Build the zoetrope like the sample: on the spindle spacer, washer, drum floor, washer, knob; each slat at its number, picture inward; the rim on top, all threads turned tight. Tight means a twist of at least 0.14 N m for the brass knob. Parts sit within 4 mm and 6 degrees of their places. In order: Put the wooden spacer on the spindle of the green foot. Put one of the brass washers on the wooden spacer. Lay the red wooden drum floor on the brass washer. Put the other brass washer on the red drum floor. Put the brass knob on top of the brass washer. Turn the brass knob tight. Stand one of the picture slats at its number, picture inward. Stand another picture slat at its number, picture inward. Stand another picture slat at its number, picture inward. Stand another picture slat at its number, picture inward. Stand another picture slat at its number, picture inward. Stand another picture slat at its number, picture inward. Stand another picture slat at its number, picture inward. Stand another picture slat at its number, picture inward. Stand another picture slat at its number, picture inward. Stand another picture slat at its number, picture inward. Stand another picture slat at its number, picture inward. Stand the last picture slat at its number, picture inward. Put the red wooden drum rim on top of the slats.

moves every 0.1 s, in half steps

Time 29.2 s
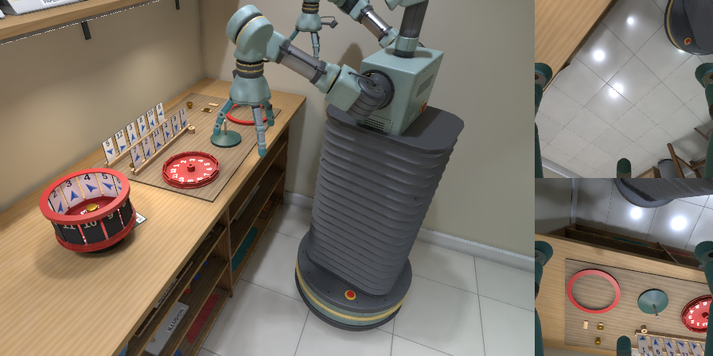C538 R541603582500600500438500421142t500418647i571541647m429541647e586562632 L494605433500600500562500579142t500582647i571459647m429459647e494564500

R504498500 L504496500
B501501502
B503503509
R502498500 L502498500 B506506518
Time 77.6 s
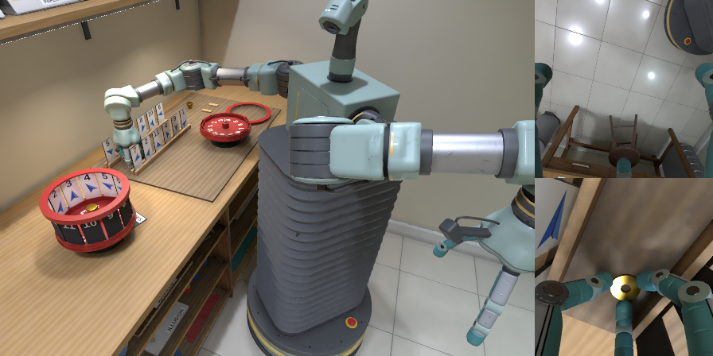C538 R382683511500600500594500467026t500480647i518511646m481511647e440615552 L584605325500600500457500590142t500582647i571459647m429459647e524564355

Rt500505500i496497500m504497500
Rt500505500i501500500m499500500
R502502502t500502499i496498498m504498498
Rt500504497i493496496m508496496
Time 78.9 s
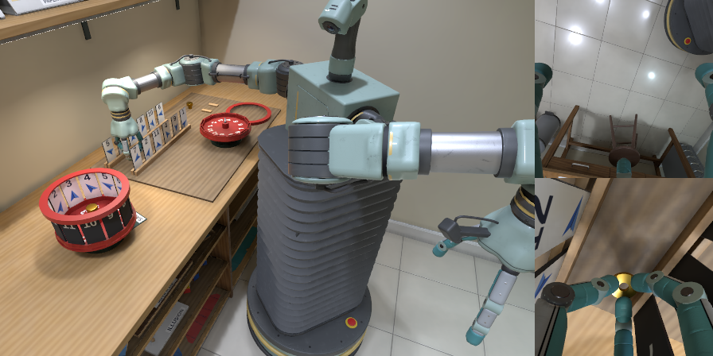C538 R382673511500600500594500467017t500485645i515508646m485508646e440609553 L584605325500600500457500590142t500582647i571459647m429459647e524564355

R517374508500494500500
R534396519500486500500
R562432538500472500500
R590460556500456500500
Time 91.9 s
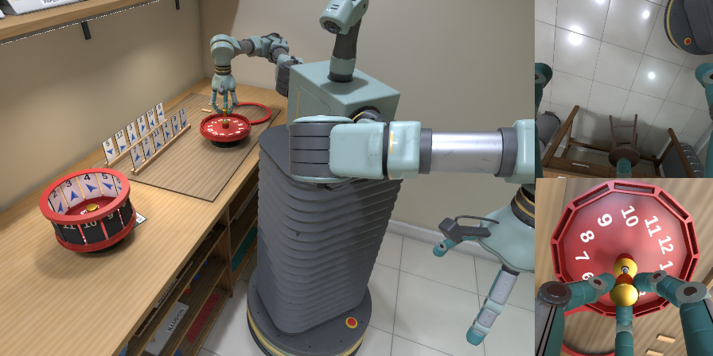C538 R464653561500600501413500549023t500482646i517510646m482511646e512606611 L584605325500600500457500590142t500582647i571459647m429459647e524564355

R500508498
R500510498502500500500
R502510500
R502510500
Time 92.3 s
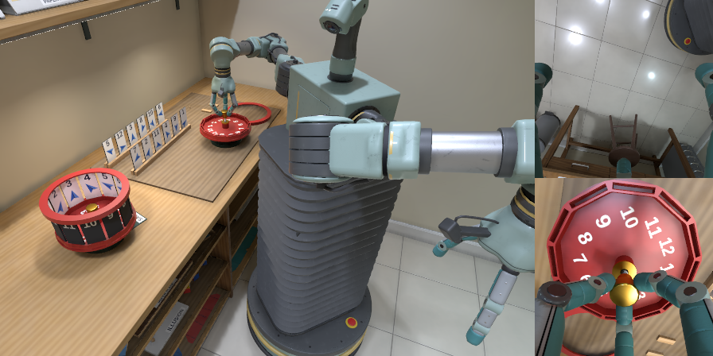C538 R463654561500600502413500549023t500482646i517510646m482511646e511606611 L584605325500600500457500590142t500582647i571459647m429459647e524564355

R502510500
R502510500
R502510500
R502510500
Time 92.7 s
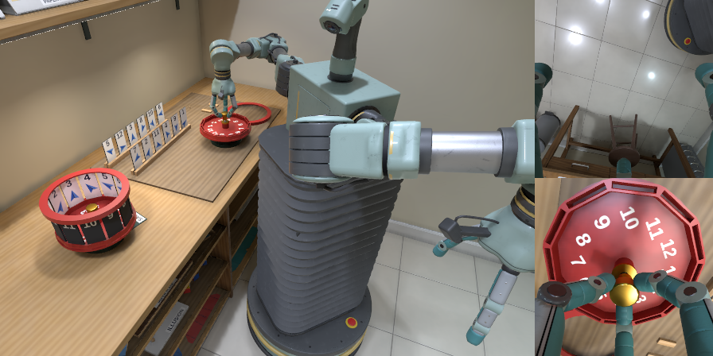C538 R463656561500600502413499549023t500482646i517510646m482511646e511606611 L584605325500600500457500590142t500582647i571459647m429459647e524564355

R502508500t499513494i485492492m516487491
hold
R502496500
hold
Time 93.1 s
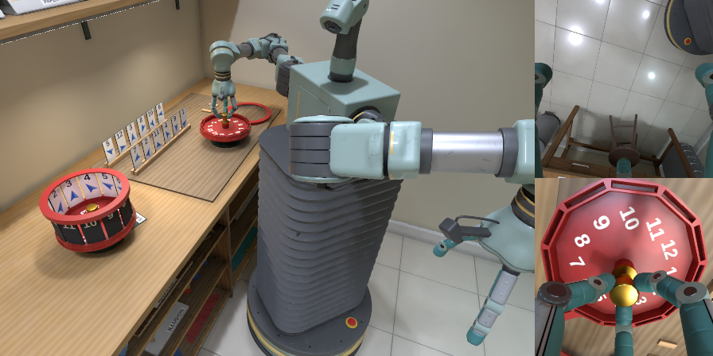C538 R463657561500600502413499549023t500482646i516510646m481511646e511606611 L584605325500600500457500590142t500582647i571459647m429459647e524564355

hold
hold
hold
hold
R502498502500546500500
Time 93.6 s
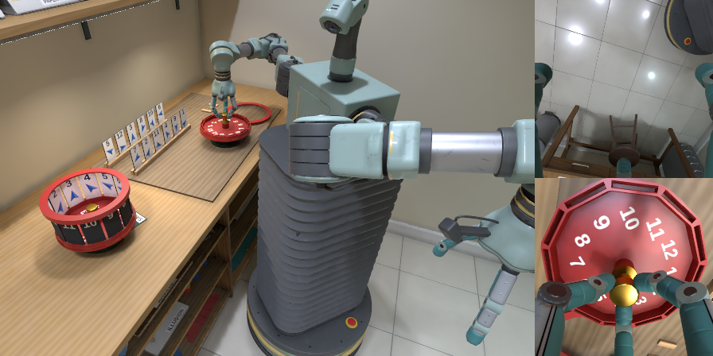C538 R463657561500600502413499549023t500482646i516510646m481511646e511606611 L584605325500600500457500590142t500582647i571459647m429459647e524564355

R502498502500594500500e496516498
R502498502500632500500
R502498502500646500500e496528498
R502498502500652500500
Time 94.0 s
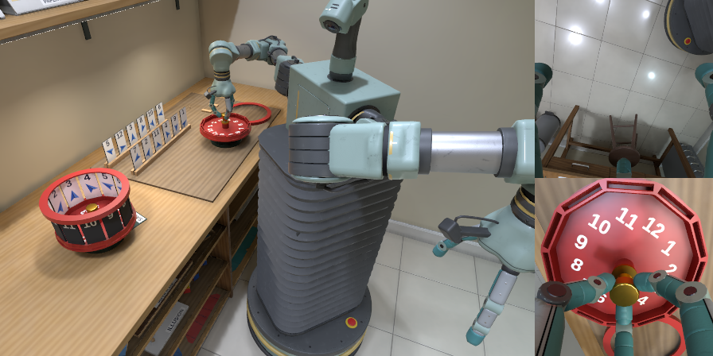C538 R463657561502600501453500588023t500482646i517510646m482511646e511608610 L584605325500600500457500590142t500582647i571459647m429459647e524564355

R502498502500654500500e494532497
R504498502500654500500
R504498502500654500500e495536494
R504498500500656500500
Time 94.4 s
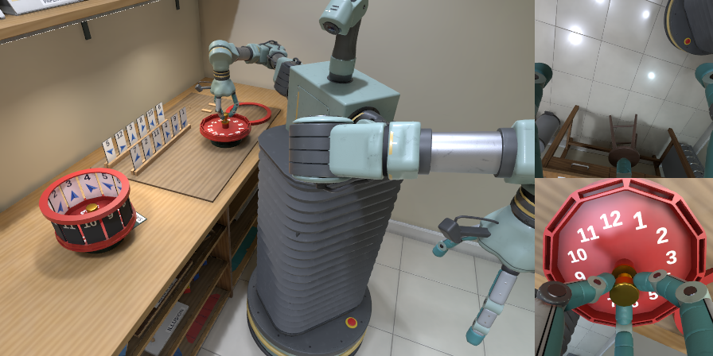C538 R463657561502600500543500591023t500482646i517510646m482511646e510613610 L584605325500600500457500590142t500582647i571459647m429459647e524565355

R506498499500656500500
R506498499502656500500
R506498499502654500500t499513494i485494493m517487490
R506498497502654500500e498512498
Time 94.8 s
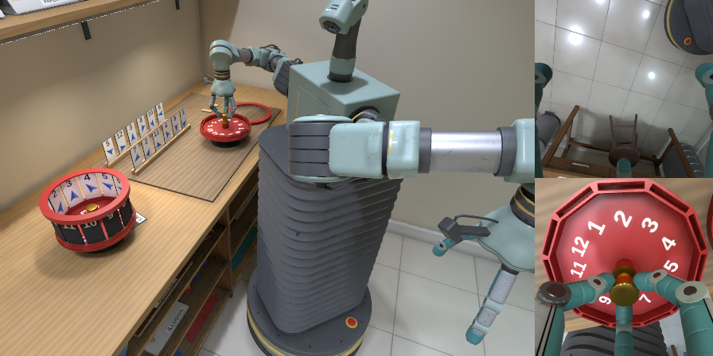C538 R463657561501600499596499529023t500481646i517509646m482511646e510617609 L584605326500600500457500590142t500582647i571459647m429459647e524564355

R506498497500654500500
R506498497500656500500e502502500
R504498498500656500500
R504498498500654500500e500500500
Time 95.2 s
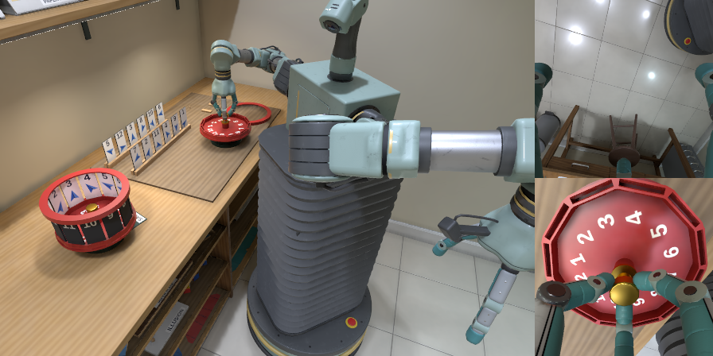C538 R463657561500600499590500457023t500481647i517509646m483511646e511619609 L584604326500600500457500590142t500582647i571459647m429459647e524564355

R504498498500654500500e496496498
R504498498500654500500e498494500
R504498496500654500500
R502498498500654500500e496496500
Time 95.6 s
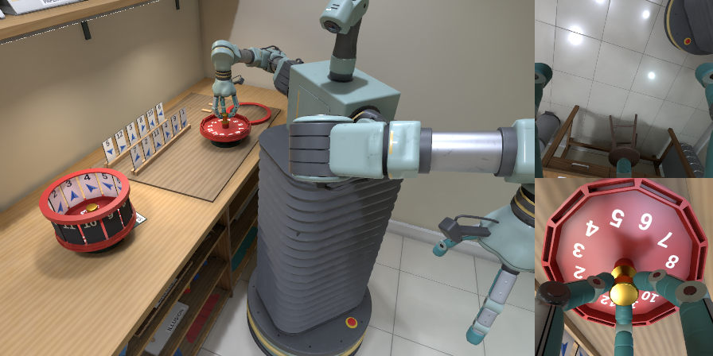C538 R463657561499600500519500402023t500481647i517509646m482510646e511619609 L584605326500600500457500590142t500582647i571459647m429459647e524564355

R502498498500656500500e496494500
R502498498500656500500t499514494m515487491e494490501
R502498498500654500500
R502498498500654500500
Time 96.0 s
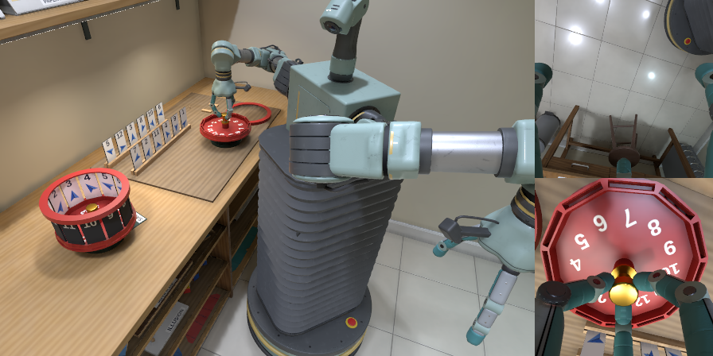C538 R464657561499600501440500420023t500481647i517509646m482510646e511618609 L584605325500600500457500590142t500582647i571459647m429459647e524564355

R500498498500652500500
R500498500500642500500
R500498500500632500500e483540488
R502498500500610500500
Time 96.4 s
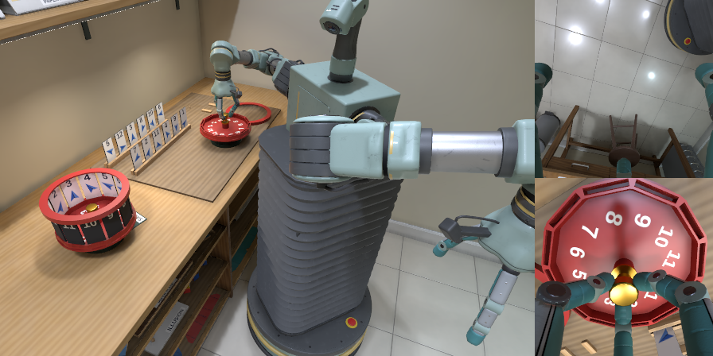C538 R463657561500600501403501475023t500481647i517509646m482510646e509621609 L584605325500600500457500590142t500582647i571459647m429459647e524564355

R502498500498574500500
hold
hold
hold
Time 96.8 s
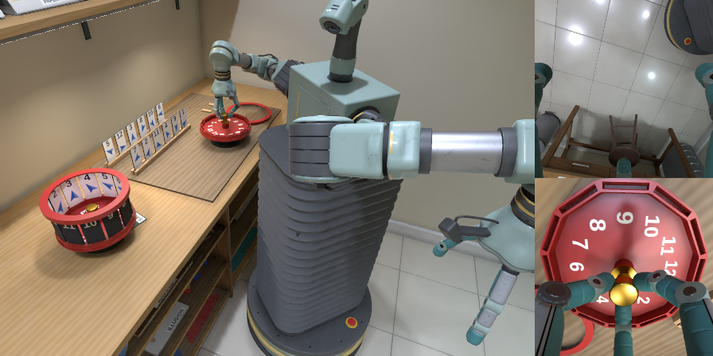C538 R463657561500600500400500507023t500481647i517509646m482510646e508627607 L584605325500600500457500590142t500582647i571459647m429459647e524564355

hold
hold
hold
R502498502500494500500t499512495i488495494m514490492
R502498502500490500500t500505498i495498498m506496497
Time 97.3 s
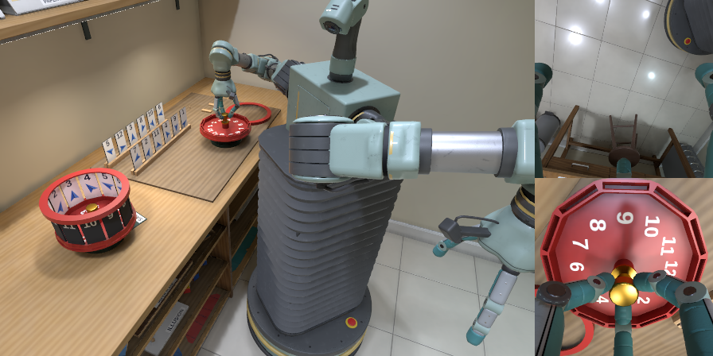C538 R463657561501600500400501506024t500481647i517510646m481510646e508627607 L584605325500600500457500590142t500582647i571459647m429459647e524564355

R500498502500480500500t500499500i501500500m499500500
R500498502500468500500t500498500i502501500m499501500
R500498502500432500500t500497500i503501500m498501500e507472509
R502498502500396500500t500497500i503502500m497502500
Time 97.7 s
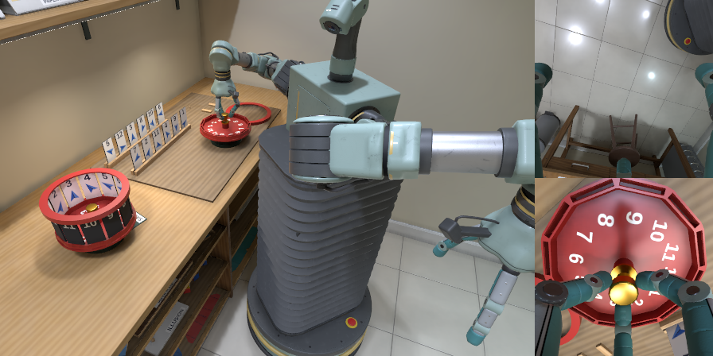C538 R463657561501600501401501483030t500478647i519511646m479511647e508625607 L584605325500600500457500590142t500582647i571459647m429459647e524564355

R502498500500366500500t500497500i503501500
R502498500500352500500t500497500m499501500
R502498500500346500500e507464507
R502498500500346500500i501501500
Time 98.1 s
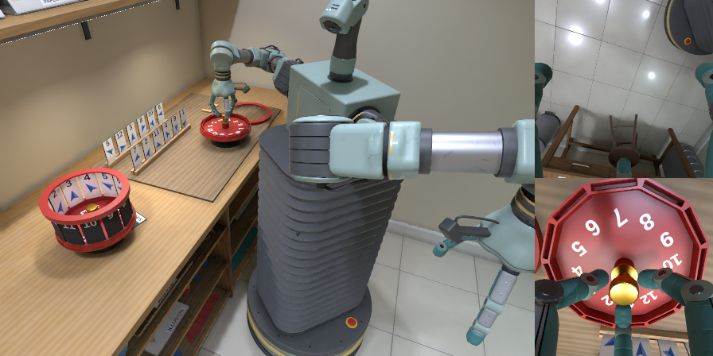C538 R463657561500600501442501418035t500474647i522512646m477512647e510618609 L584605325500600500457500590142t500582647i571459647m429459647e524564355

R502498500500346500500
R502498500500344500500e505468506
R502498500500344500500m500501500
R502498500500344500500
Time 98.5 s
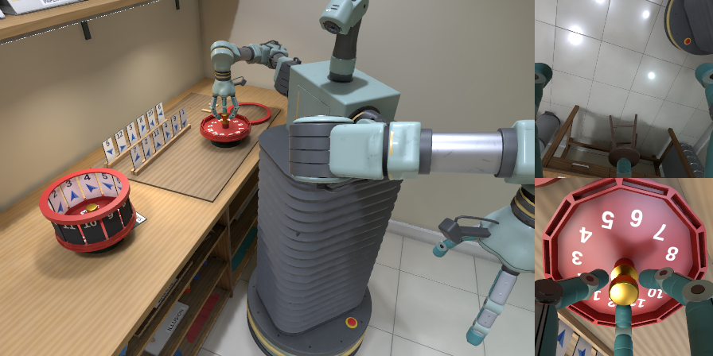C538 R463658561500600501522501403036t500474647i522513646m478513647e511613610 L584605325500600500457500590142t500582647i571459647m429459647e524564355

R502498500500344500500e504468504
R502498500500344500500
R502498500500344500500e502472502
R502498500500344500500
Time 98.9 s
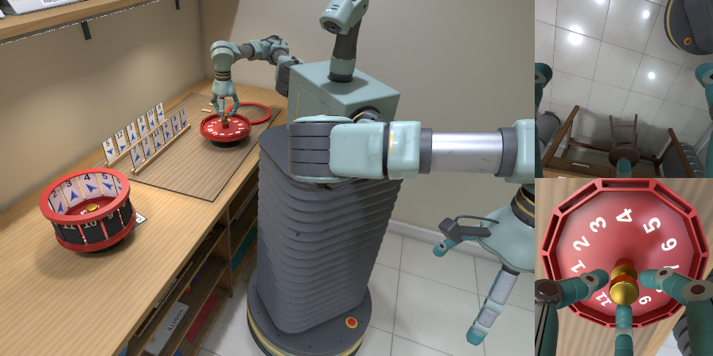C538 R463658561499600500588501452036t500474647i522513646m477513647e512608611 L584605325500600500457500590142t500582647i571459647m429459647e524564355

R502496502500344500500e502472502
R502496502500344500500
R502498502500344500500e500476500
R502498500500344500500
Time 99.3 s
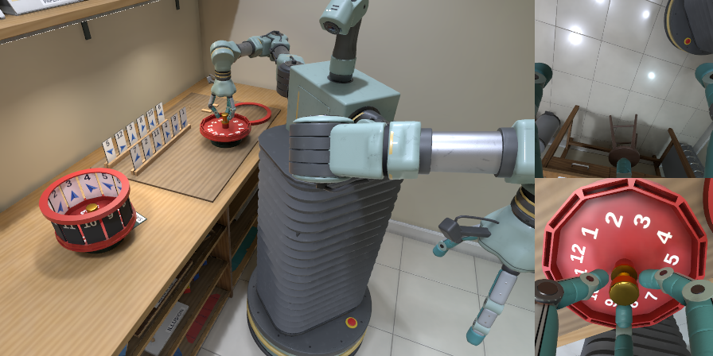C538 R463658561500600500594500533036t500474647i522513646m477513647e513603611 L584605325500600500457500590142t500582647i571459647m429459647e524564355

R502498500500346500500
R502498500500344500500e500474500
R502498500500344500500
R502498500500344500500e498476498
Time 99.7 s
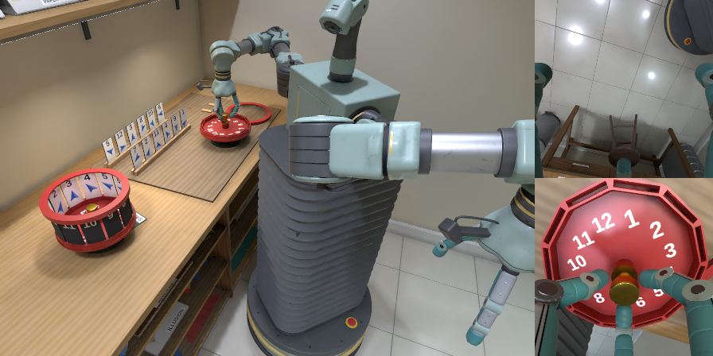C538 R463658561500600500538500593036t500474647i522513646m477513647e513599611 L584605325500600500457500590142t500582647i571459647m429459647e524564355

R502498502500344500500
R502496500500344500500e498476498
R502496500500344500500
R502498500500344500500e498476498
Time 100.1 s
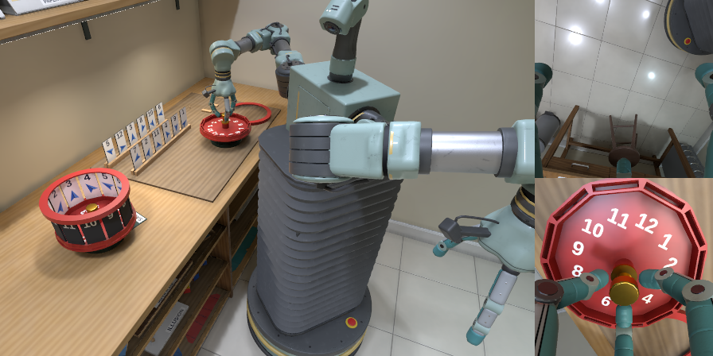C538 R463657561500600500456500590036t500474647i522513646m477513647e513595611 L584605325500600500457500590142t500582647i571459647m429459647e524564355

R502498500500344500500
R502498502500344500500e496480496
R502498502500344500500
R502498500500352500500
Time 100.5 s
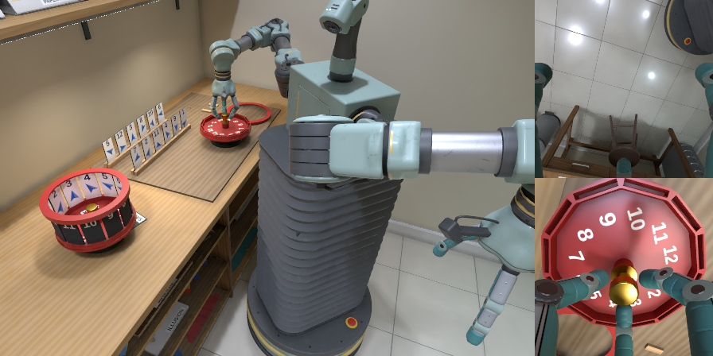C538 R463658561500600500404500527036t500474647i522513646m477513647e513591610 L584605325500600500457500590142t500582647i571459647m429459647e524564355

R502498500500392500500
R502498500500436500500
hold
hold
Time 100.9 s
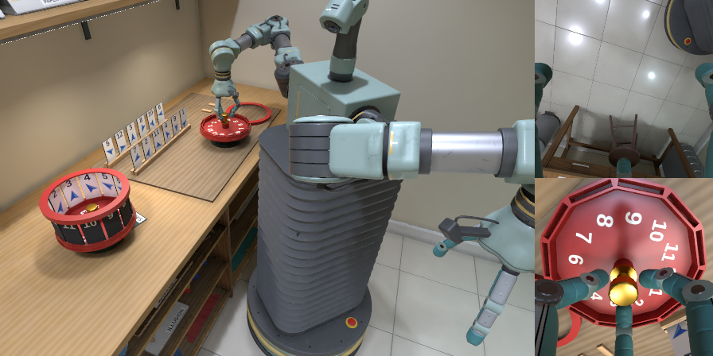C538 R463658561500600500400500490036t500474647i522513646m477513647e513588610 L584605325500600500457500590142t500582647i571459647m429459647e524564355

hold
hold
R502498500500506500500t500505500i497498500m504498500
R502498500500512500500t500506500i496498500m505497500
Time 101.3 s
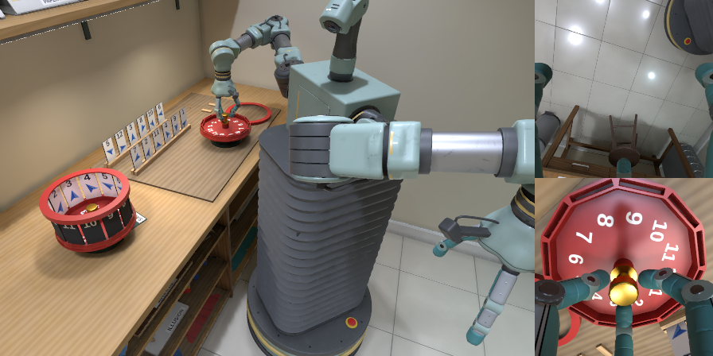C538 R463658561500600500400500491032t500477647i521512646m479512647e513588610 L584605325500600500457500590142t500582647i571459647m429459647e524564355

R502498500500520500500t500506500i496498500e496510500
R502498502500532502500t500506500i496498501m505497500
R502498500500568502500t500501499i496498500m500500499
R502498500500606500500t500503499i499499500m502498499e496522502
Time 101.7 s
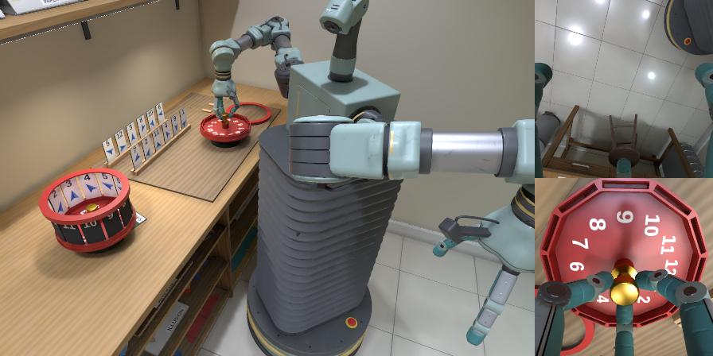C538 R463657561500600500401500514027t500479647i519510647m481512647e513589610 L584605325500600500457500590142t500582647i571459647m429459647e524564355

R502498500500636500500t500508497i492496496m508494496
R500498502500650500500t500512495i487494493m514491493e494532503
R502498502500654500500
R502498502500656502500m512491494
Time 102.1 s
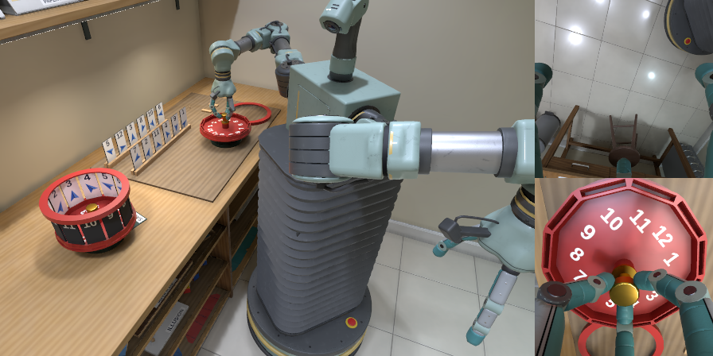C538 R463658561500600500441500580024t500481647i518509646m482511647e513594610 L584605325500600500457500590142t500582647i571459647m429459647e524564355

R502498502500658502500e498528502
R502498502500658502500t500511495i486495493m513490493
R502498502500658500500t500513494i484494492m515490492
R502498502500658500500t500514494i482493491m516489491e494530501
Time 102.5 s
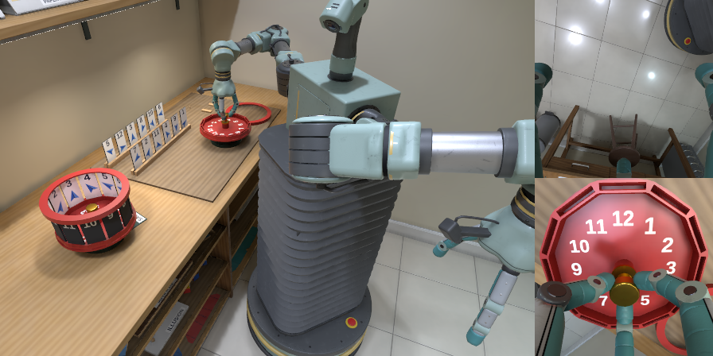C538 R463658561500600500521500598024t500481647i518509646m483511646e513597611 L584605325500600500457500590142t500582647i571459647m429459647e524564355

R504496502500658500500
R504498502500658500500
R504496500500658500500e496528500 Le498500502
R504496500500658500500
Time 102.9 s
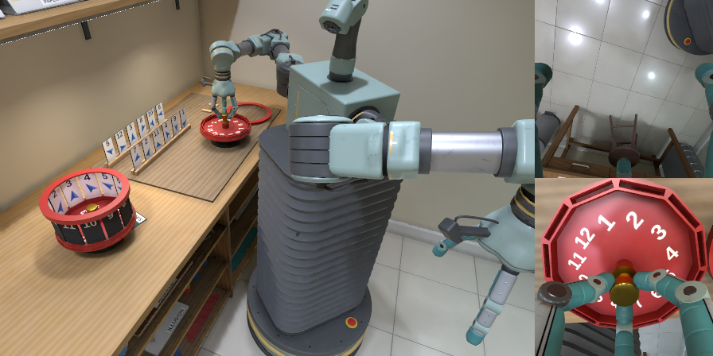C538 R463658561500600500588500548024t500481647i518509646m483511646e513602611 L584605325500600500457500590142t500582647i571459647m429459647e524564355

R504496500500658500500
R504498500500658500500e492530497
R504498500500658500500
R504496498500658500500
